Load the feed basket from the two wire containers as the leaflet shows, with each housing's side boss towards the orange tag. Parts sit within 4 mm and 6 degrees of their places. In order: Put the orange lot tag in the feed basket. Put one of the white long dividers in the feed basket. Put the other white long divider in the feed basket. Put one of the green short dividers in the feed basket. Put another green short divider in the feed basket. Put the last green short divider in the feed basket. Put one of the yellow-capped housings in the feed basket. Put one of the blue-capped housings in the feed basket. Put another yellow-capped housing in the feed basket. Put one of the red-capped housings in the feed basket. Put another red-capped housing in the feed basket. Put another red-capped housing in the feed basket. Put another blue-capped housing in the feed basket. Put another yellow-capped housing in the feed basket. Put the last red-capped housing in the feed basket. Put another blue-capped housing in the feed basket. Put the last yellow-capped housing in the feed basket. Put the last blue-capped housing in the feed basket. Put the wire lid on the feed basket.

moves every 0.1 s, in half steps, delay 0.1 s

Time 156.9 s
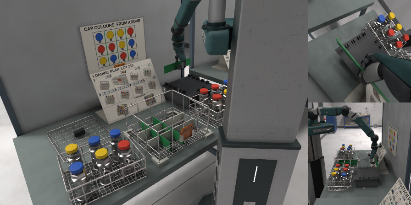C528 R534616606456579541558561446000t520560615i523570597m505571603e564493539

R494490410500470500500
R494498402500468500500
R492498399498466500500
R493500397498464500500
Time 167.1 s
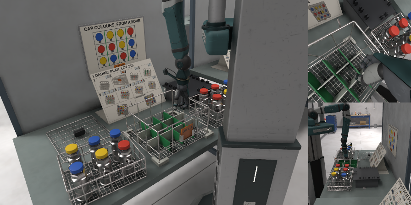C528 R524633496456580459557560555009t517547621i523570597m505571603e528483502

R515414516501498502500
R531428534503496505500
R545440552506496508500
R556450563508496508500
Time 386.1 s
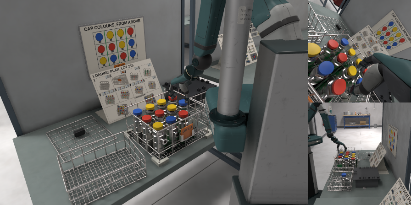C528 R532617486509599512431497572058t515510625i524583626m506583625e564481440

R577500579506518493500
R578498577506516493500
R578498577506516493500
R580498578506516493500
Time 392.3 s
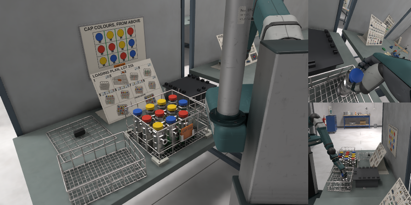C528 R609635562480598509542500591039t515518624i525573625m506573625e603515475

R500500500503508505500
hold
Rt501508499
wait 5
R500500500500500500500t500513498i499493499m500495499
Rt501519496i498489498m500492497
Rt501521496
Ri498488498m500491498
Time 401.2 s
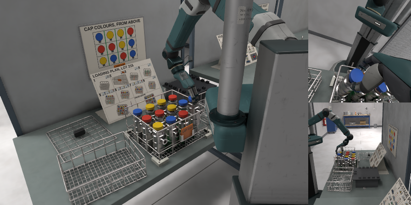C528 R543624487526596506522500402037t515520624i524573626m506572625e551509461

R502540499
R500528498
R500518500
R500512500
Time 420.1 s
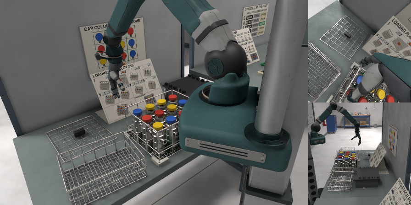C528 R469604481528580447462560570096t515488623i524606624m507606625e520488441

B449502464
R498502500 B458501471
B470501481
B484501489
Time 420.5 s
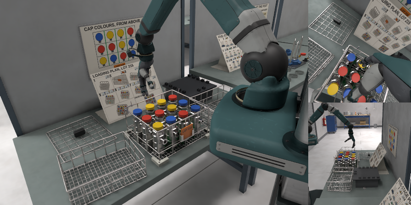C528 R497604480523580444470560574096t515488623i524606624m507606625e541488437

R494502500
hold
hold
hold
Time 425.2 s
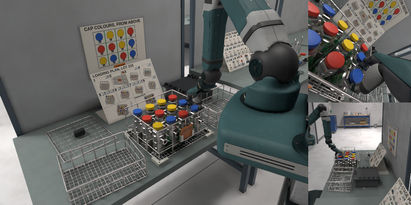C528 R548635489512599506455500589040t515518624i524574625m506573625e560494452

Rt501508499i499496500m500497499
hold
R500500500499504504500
R502500500499510506500
R504500501498514510500
R503500503495518511500
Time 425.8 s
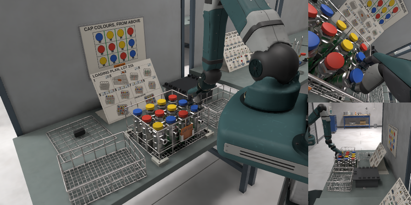C528 R548635489510599505458500591040t515519624i524574626m507573625e561494452

R501500502496514509500t501505500m500498500
Ri500497499
R500500500500502502500
Rt501506499
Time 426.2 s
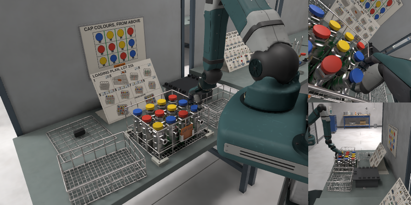C528 R548635489504600502467500594040t514518624i524574626m507573625e561494452

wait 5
Rt502510499i499495500m500496499
Rt502515497i499492499m500493498
Rt502516497
Rt502517497i499491498m499492498
R500498500
R500494500
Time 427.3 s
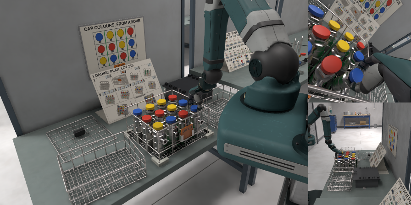C528 R548634489504600502467500595038t515519624i524573625m506571625e561494452

R499482498m500493498
R499470498t502519496i499490498m500492498
R499458498t502521495i499489497m500491497
R499450498t503523494i499487497m500490497
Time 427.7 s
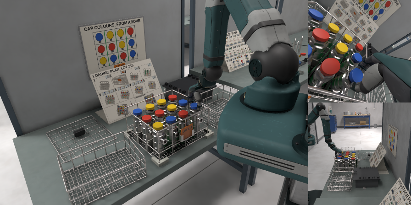C528 R547629488504600502467500595038t515519624i524573625m506571625e562489448

R498442500
R498440500
R498440500t502523495
R500440500
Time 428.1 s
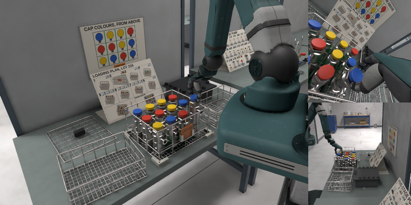C528 R547617488504600502467500594037t515520624i525573625m506571625e565480437

R500438498
R500434500
R500426500
R500420500500498498500
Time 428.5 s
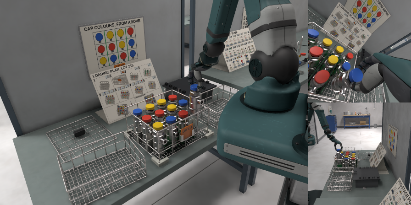C528 R547602488504600502467500595037t515520624i525573625m506571625e569471422

R498424500
R498438500500498498500
R500462500500498498500
R500482502500498498500
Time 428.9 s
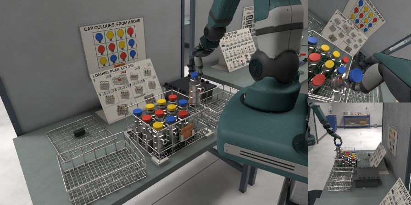C528 R547590488505600502465499594037t515520624i525573625m506571625e573467410

hold
hold
hold
hold
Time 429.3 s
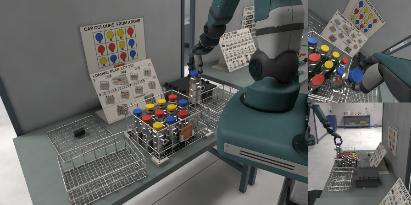C528 R547589488505600503465500594037t515520624i525573625m506571625e573467409

hold
hold
hold
R500504500
R498514500498500500500
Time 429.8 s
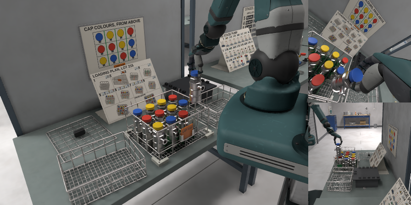C528 R547589488505600502465500594037t515520624i525573625m506571625e573467409

R498534501t501523494m501491497
R499552504
R500568502
R500576500
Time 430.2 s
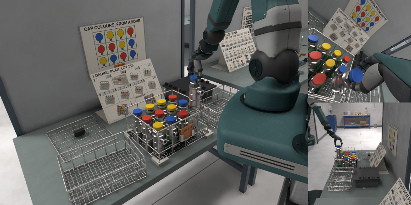C528 R547598489506600502465501594037t515520624i525573625m507571625e570471421

R500580498
R500580498
R500576498
R500572498
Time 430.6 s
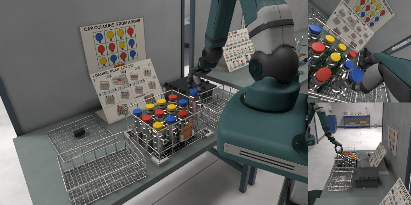C528 R547617489506600501465501594037t515520624i525573625m507571625e565481438

R500562498
R500554498
R500540498
R500528498
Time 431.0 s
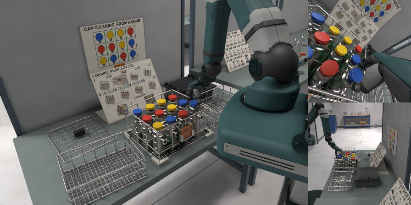C528 R547629489506600501465501594037t515520624i525573625m507571625e562489448

R500518498
R500512500
R500506500
R500502500
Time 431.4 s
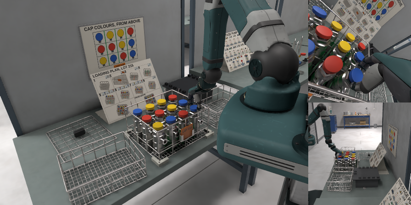C528 R547634488506600502465500594037t515520624i525573625m507571625e561494452

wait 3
R500498500
hold
hold
Rt503523494i497487497
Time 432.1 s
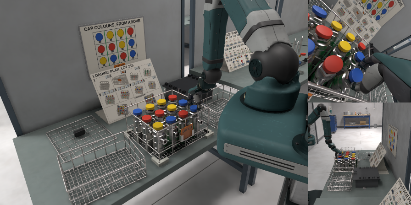C528 R547634488506600502465500594037t515520624i525573625m507571625e561494452

R500498500
hold
hold
hold
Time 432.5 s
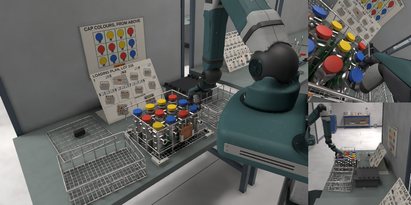C528 R547634488505600502465500594038t515519624i524573625m507571625e561494452

R500500500t501516496i499491498m500494498
R500502500t500505500i500497500m500498500
R500504500t500499500i500501500m500501500
Rt500497500i500504500m500504500
Rt500496500i500506500m500507500
Rt500490500i500511500m500513500
Rt500492500i500507500m500509500
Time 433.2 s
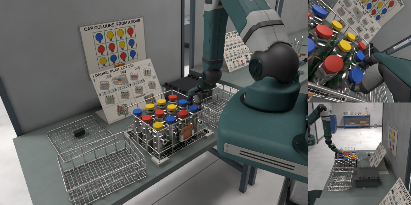C528 R547635488505600502465500594044t515516625i524577625m507575625e561494452

Rt500496500
hold
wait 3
R500498500
R500496500
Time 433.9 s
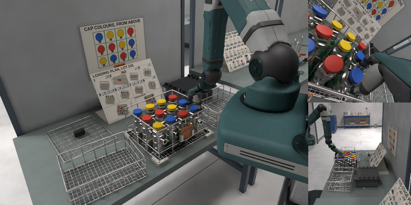C528 R547635488506600502465500594059t515510625i524584625m507584625e561494452

R500494500
R500486500
R500478500
R500470500
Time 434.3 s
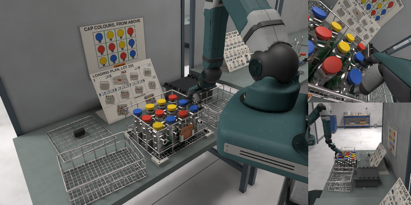C528 R547632488505600502465500594059t515510625i524584625m507584625e561492450

R500462500
R496452499498500500500
R488446497494498500500
R468446494488498499500
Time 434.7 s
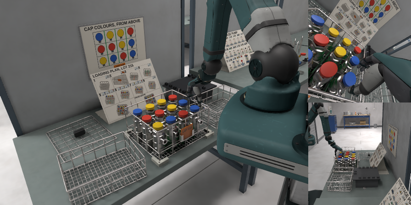C528 R546622488505600500465502593059t515510625i524584625m507584625e563483441

R446452493478496499500
R422462491469496499500
R404468488464496495500
R394470486461498492500
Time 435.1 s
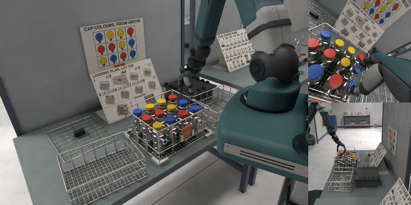C528 R533614486507598483462519591059t515510625i524584625m507584625e561479434

R392472486462500488500
R393476484462500486500
R395478484467500484500
R409482486473500485500
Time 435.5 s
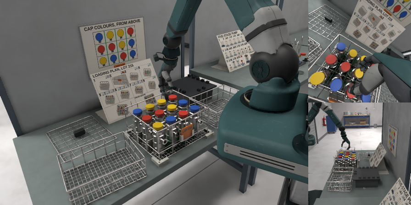C528 R509607482517587453465550580059t515510625i524584625m507584625e548483434

R431484487479502486500
R461490492488502491500
R482496498495500497500
hold
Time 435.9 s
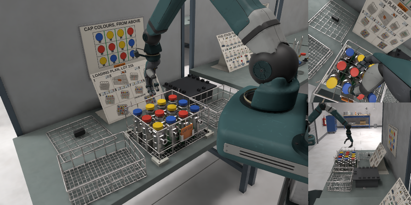C528 R499604479523580444470560574059t515510625i524584625m507584625e542488436

hold
R500500500
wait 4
Rt501501500i500501500
Rt518510500i500511499m500505501
Rt545533492i501533492m499524501
Rt554556475i502549480m499549493
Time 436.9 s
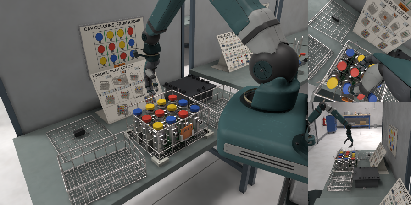C528 R499604479523580444470560574059t525514625i524590625m507587626e542488436

Rt535571459i502542479m498554484
Rt500566456i501528480m498544477
Rt485542471
Rt486518488i500504495
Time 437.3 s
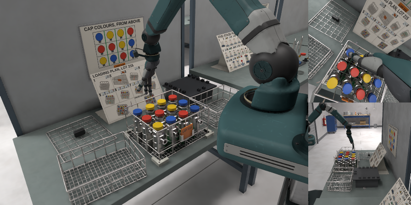C528 R499604479523580444470560574037t569591582i526639602m505647609e542488436

Ri499492506m500498501
Rt500499502i498468514m500477513
Rt503496503i497449509m500452514
Rt502497503i498451498m500443503
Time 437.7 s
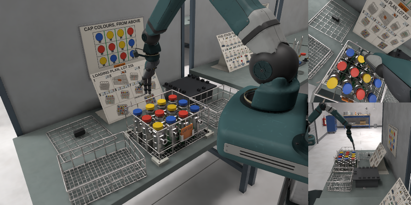C528 R499604479523580444470560574014t560600577i525621611m505637614e542488436

Rt502497502i499472493m500459496
Rt503497501
Ri500496498m500492496
hold
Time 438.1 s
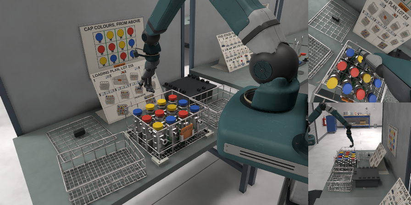C528 R499604479523580444470560574000t563597580i523583606m505587613e542488436

Ri500492494m500491493
Rt499500500
Rt498501500i499493495m500492495
Rt496502499i499494497m500493497
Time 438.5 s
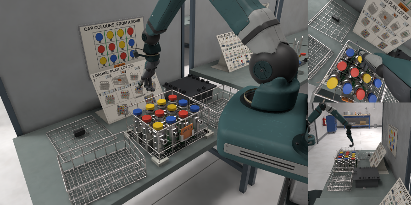C528 R499604479523580444470560574000t564596580i523575601m505578606e542488436

Rt495503499i499493496m500493496
Rt502499500i500497500m500496499
Ri500499501
hold
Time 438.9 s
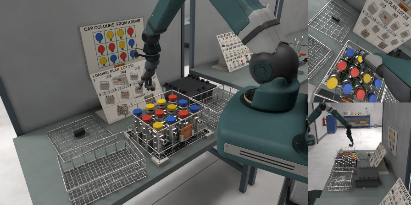C528 R499604479523580444470560574000t562597579i522569598m505571603e542488436

Rm500500501
Rt507491504
Rt503491504
Rt505490504
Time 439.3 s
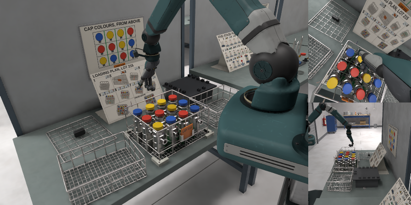C528 R499604479523580444470560574000t567592581i522569599m505571605e542488436

Rt521475506
Rt525471506
Rt523469505
Rt515469503
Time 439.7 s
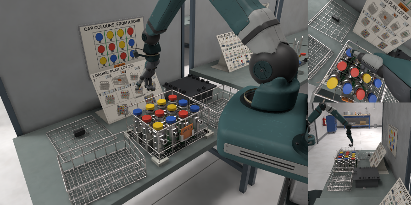C528 R499604479523580444470560574000t588566589i522569599m505571605e542488436

Rt507473505
Rt501475507
Rt498475507
Rt496471505
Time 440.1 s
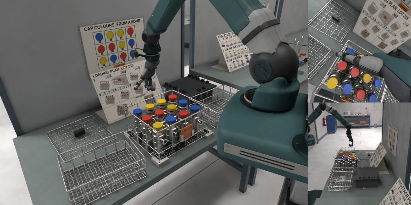C528 R499604479523580444470560574021t596534595i522569599m505571605e542488436

Rt494471505
Rt492472503
Rt491479503 B501500501
Rt488486505 B508500505
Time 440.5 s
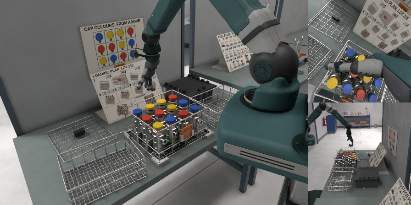C528 R499604479523580444470560574051t590504601i522569599m505571605e542488436

Rt487492507 B521500513
Rt485495508 B534501523
R493504502t483496509 B545501531
Rt484497508 B554502534
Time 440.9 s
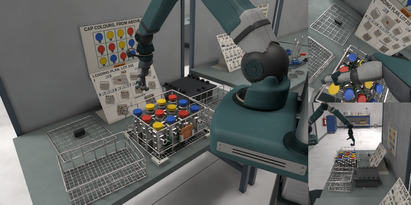C528 R484604480525580446466560572066t573489609i522569599m505571605e527488439

R498500500t483498507 B560502538
Rt482499506 B561502540
Rt483500505 B559502539
Rt483500504 B555502536
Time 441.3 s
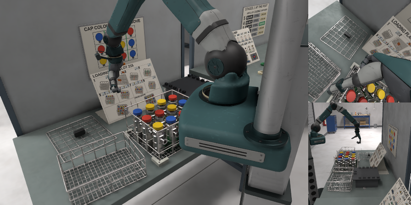C528 R455605480531580448459560569069t554486617i522569599m505571605e504488443

Rt482500503 B548502531
Rt482500503 B537501524
Rt482501502 B524501514
R506496500t484501501 B511500506
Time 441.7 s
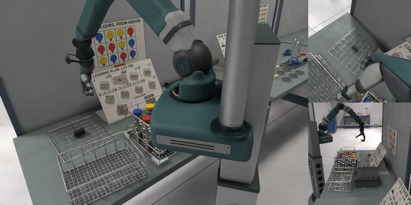C528 R426605477536580452452560564068t529486622i522569599m505571605e478488445

hold
hold
hold
hold
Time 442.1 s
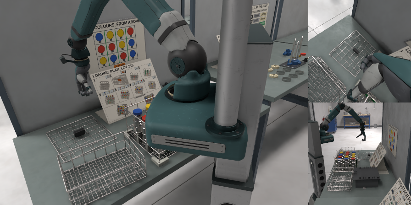C528 R425604476536580452452560564067t516488623i522569599m505571605e478488445

R493506504
R485516511500498500500
R466532520500496500500
R452546529500494500500
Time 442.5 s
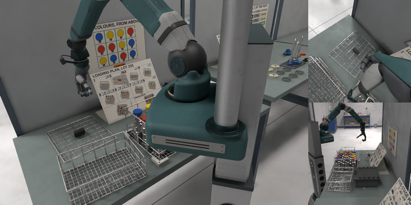C528 R423606477536580452451560563067t516488623i522569599m505571605e476490446

R439556536500492500500
R436564540500494500500
R437572538500496500500
R442576535501496502500
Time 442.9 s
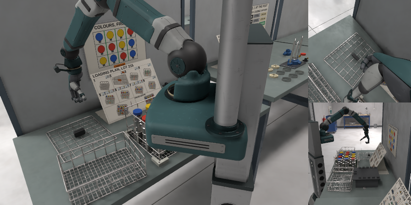C528 R410619486540579454449561560067t516488623i522569599m505571605e464511454

R451580531
R458586527
R473592518
R485594509
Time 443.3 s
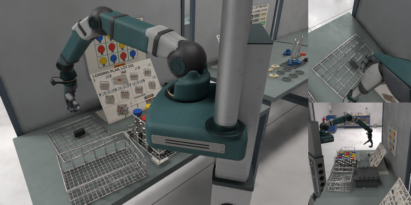C528 R399637492540579455447561560067t516488623i522569599m505571605e457533459

R493582504
R498564501
R500540500
R500518500
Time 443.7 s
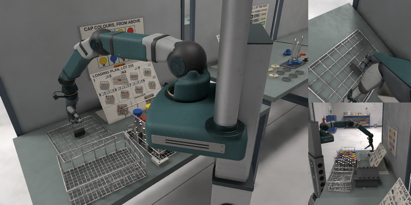C528 R398654493540580455447560560067t516488623i522569599m505571605e456546460

hold
R502502500500500500500
hold
R500500500
